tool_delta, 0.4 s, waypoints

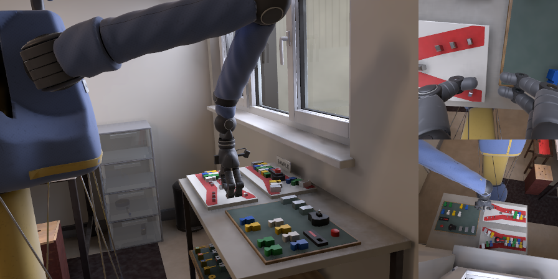R 40 484 1265, 0 100 0, 26 0 -97, 39, tips 0 -32 159, 15 30 160, -15 30 160. Camera 537, -2 21 98, 100 7 0

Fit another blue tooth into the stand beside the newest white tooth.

R500666511500500500501t500499501i500500500m500501500
